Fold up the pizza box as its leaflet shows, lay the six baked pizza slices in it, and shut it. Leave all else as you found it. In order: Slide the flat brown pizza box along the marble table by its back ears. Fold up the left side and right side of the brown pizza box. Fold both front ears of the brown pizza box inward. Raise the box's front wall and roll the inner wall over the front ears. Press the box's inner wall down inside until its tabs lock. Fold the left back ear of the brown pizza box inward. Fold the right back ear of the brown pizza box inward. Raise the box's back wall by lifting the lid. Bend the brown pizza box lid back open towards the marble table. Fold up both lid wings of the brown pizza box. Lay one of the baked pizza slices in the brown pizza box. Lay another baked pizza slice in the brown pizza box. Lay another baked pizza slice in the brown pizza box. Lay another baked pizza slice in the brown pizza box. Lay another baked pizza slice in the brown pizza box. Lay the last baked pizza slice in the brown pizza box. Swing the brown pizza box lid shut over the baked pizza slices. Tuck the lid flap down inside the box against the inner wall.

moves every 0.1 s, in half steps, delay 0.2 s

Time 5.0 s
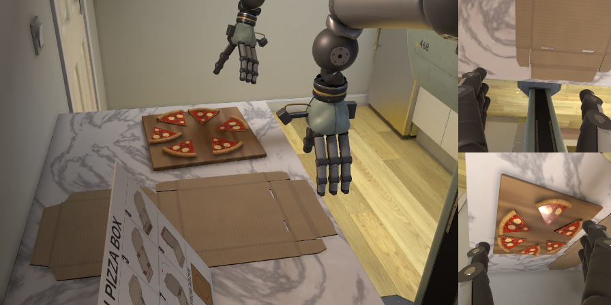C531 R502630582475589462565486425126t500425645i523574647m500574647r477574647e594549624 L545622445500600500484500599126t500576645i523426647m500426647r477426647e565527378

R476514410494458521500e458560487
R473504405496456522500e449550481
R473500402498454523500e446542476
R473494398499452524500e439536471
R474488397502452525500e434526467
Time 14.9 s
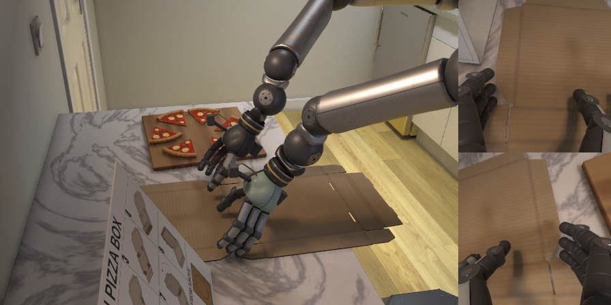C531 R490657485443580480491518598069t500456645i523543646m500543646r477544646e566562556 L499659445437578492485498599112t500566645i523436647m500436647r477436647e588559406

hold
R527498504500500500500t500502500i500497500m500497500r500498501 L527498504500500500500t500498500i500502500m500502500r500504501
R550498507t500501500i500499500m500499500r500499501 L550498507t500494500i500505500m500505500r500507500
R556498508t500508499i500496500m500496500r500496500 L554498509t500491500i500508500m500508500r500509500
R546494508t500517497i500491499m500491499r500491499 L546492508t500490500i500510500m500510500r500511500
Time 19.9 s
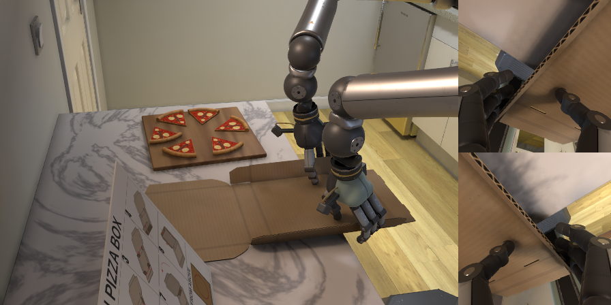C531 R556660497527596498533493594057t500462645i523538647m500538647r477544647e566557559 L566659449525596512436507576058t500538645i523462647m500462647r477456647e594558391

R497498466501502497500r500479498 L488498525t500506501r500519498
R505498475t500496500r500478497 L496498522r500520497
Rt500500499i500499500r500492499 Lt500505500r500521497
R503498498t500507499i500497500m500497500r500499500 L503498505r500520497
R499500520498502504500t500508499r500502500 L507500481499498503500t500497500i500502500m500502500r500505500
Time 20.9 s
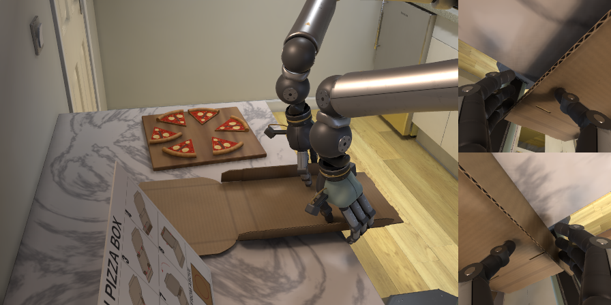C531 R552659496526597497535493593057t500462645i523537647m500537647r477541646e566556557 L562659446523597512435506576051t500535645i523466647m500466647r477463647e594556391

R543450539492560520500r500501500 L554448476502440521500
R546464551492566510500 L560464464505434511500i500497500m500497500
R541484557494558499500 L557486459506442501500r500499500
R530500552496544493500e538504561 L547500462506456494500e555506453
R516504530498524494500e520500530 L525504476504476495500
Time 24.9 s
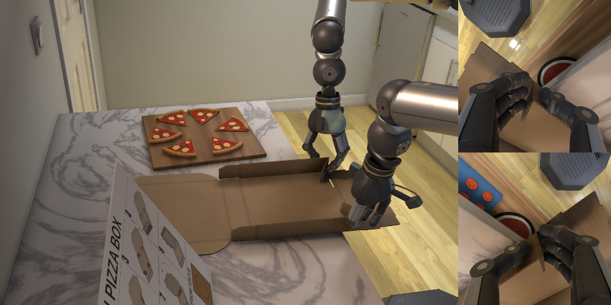C531 R561657502503598480586487451015t500484643i523516645m500517645r477519646e574564585 L570657447497598520431513428015t500516643i523483645m500483645r477482646e607564372

R502498499498498501500t500499500i500502500r500502500 L501498502501502502500
R505500504498480504500t500494501i500507501m500507501r500506501 L506500498501520504500i500501500m500501500
R509500511498456508500t500481502i500521502m500521502r500518502 L512500492499542510500t500498500i500501500
R510500515497438514500t500471501i500530501m500530501r500526501 L514502488499560513500t500499499i500500499m500500499
R508502519498430516500t500472499i500528499m500526499r500526499 L514502486497568514500i500499500m500499500r500499500e504488495
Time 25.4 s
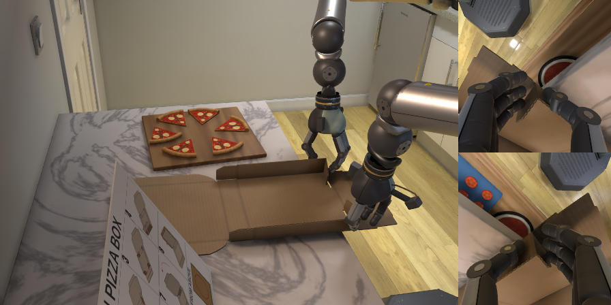C531 R561657502503598479589488456026t500476645i523520646m500520646r477523646e574564585 L570657447497598521428512432022t500521644i523481646m500481646r477480647e608564371

R503504519498426516500t500476497m500517498 L511502483498570516500t500500499i500498500m500498500e504486495
R501502519497428514500t500483497r500509499 L507502481498570516500t500502499i500497500m500497500r500497499e507486493
R497500528497432514500t500488498 L505502475497568514500t500507500i500493500m500493500r500494499
R494498538497436514500t500492498 L503500469499566513500t500513501i500490501m500490501r500491500
R513490549496440512500 L498486458496562512500t500518501i500488501m500488501r500489501
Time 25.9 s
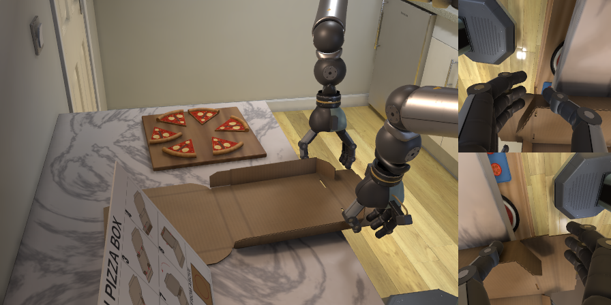C531 R563658507503598480598500517091t500443645i523553647m500552646r477552647e576562589 L573658443497598520401500486023t500521644i523480646m500480646r477479647e610561369

R541478554495442511500t500498499 L487464448491560511500t500521500i500488500m500488500r500488500
R570468547493436514500t500503500 L471444460485568510500t500520500i500488500m500488500r500488500
R587466533492428520500t500507502 L453438481481576508500t500512500i500488500m500488500r500488500e463438542
R582484510494422528500t500507502e528494532 L431456505483580507500t500507500i500488500m500488500r500488500
R567508489498420537500 L415484523484580506500
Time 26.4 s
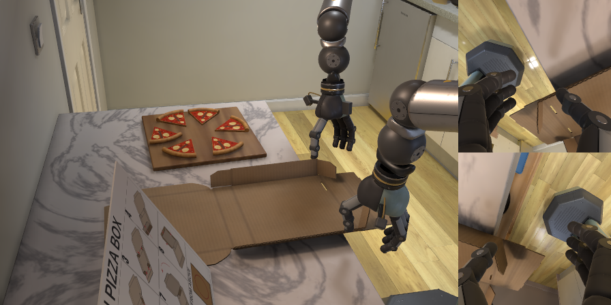C531 R569654519503597477572514568099t500437643i523554646m500554646r477554647e585558602 L570651432498599515411491546061t500543644i523464646m500464647r477464647e613554366

R551526461504420545500 L405506535488576503500
R538540446509424549500 L407516538489570502500
R530536444511434545500 L421514536492558503500
R525524452511450538500e445532414 L441510530494546502500
R518512469507470524500e466516441 L466504518497528502500
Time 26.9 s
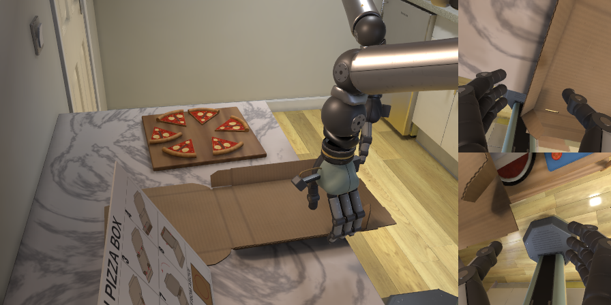C531 R586658514485596475499525597092t500444645i523554646m500554646r477554647e583562600 L547648438500600503464498593079t500549644i523452647m500452647r477452647e596546389

hold
L503498501
R503498501500500500500
hold
hold
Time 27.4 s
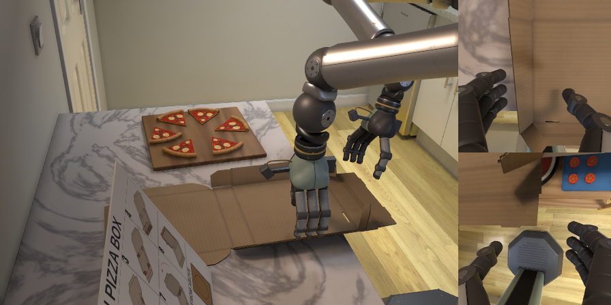C531 R589661507473593475471517594092t500444645i523554646m500554646r477554647e576566587 L538649443500600500486500599080t500550644i523452646m500452647r477452647e591546399

hold
R501498497 L502500496
R499500498
hold
hold
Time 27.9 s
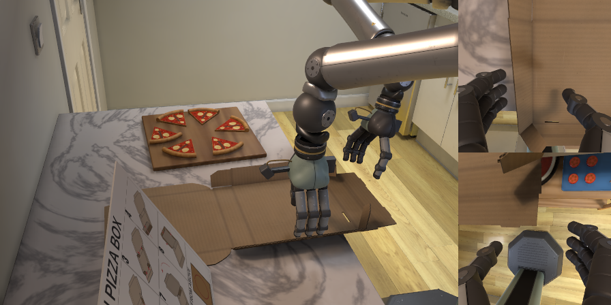C531 R589661507474593475471517594092t500444645i523554646m500554646r477554647e576566588 L538649443500600500485500599080t500550644i523452646m500452647r477452647e591546399

L502498499
hold
R500502500502494506500 L503504498500498500500
R493512500502480518500 L504520495500494500500
R487522499503470527500 L506534494497492499500
R486522500506468527500e526530535 L505534497496492498500
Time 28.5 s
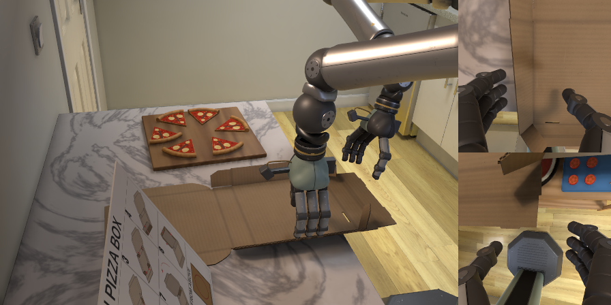C531 R588662507472593475469516594092t500444645i523554646m500554646r477554647e576567588 L538650442500600500485500599080t500550644i523452646m500452647r477452647e591546399

R488520501506468527500e531520539 L504530499494494499500
R482518498506470527500e533518543 L501524504493496500500
R471514496507474524500 L500520514490498499500
R464506493505482518500 L499514513489500498500
R458500492 L502512506489500498500
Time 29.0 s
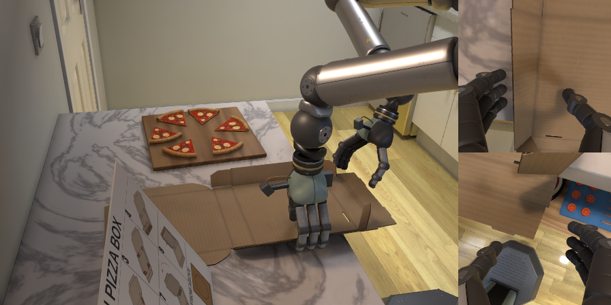C531 R583668507458586470442500581092t500444645i523554646m500554646r477554647e583574597 L538659442501600496479504598080t500550644i523452646m500452647r477452647e589552403

R470498491 L501510502493500500500
Lt500501501
Rt500501500 Lt500502501
hold
R496498498 L505510497
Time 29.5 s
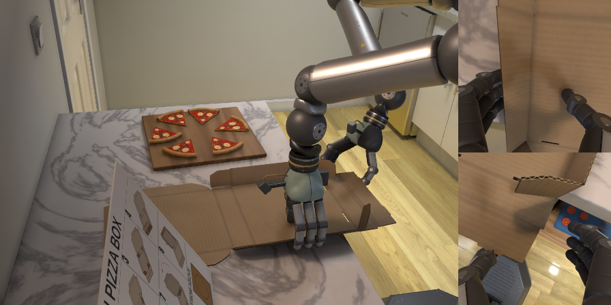C531 R576669506454583468435493576092t500443645i523554646m500554646r477554647e584574598 L538660444501599489478511597078t500548644i523452646m500452647r477452647e587553410

R492482496501502497500t500502500 L505510497496500498500t500503501
R488460493500502493500 L505512497
R482454495502502482500 L505514497t500503501
R476464499503502469500t500502501
R469472501500500461500 Lt500504501
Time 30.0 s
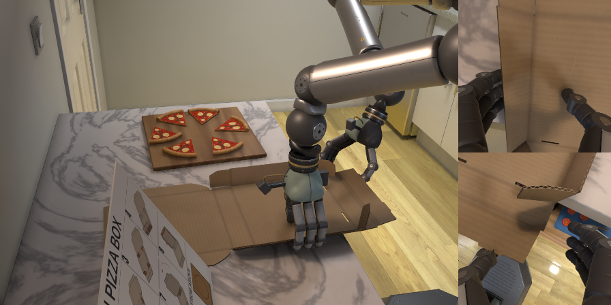C531 R575664506456584468435495575092t500444644i523554646m500554646r477554647e583570598 L538660444502599490478510597078t500548645i523452646m500452647r477452647e587553410

R468476502492498460500
R465480502486496461500
R466484499481494465500t500504501
R460486498479494468500t500505501
R457486497479496473500t500506501
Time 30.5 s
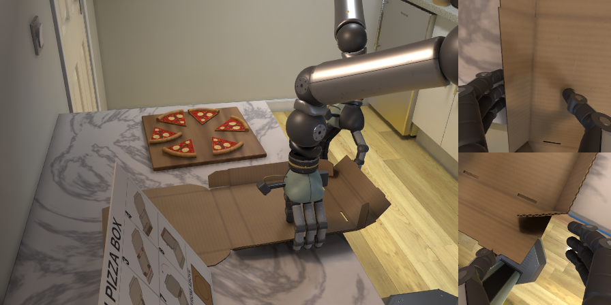C531 R569657505487592462433520572094t500442645i523554646m500554646r477554647e584560601 L537660444501600490478510597080t500550645i523452646m500452647r477452647e587553409

R467490498485498481500
R484494498t500506501
hold
Lt500501500
hold
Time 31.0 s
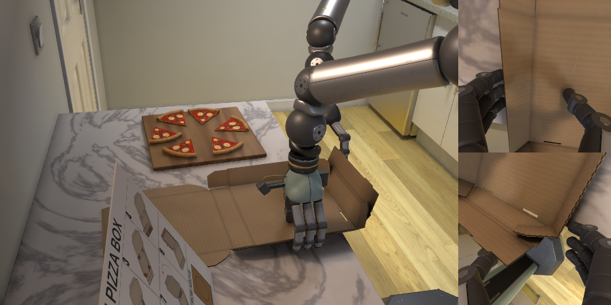C531 R561655505507586449436543564091t500445645i523554646m500554646r477554647e586560603 L537660444501600491478509597080t500550645i523452646m500452647r477452647e587553409

R496498498499500498500t500502500 L512514499493492497500
R489498495496498498500 L517512501492478498500
R487496492494496499500t500501499 L521512503490470499500
R487496492494496502500t500500499 L519512504488468501500t500501501
R487498492496496501500 L519512504489468502500
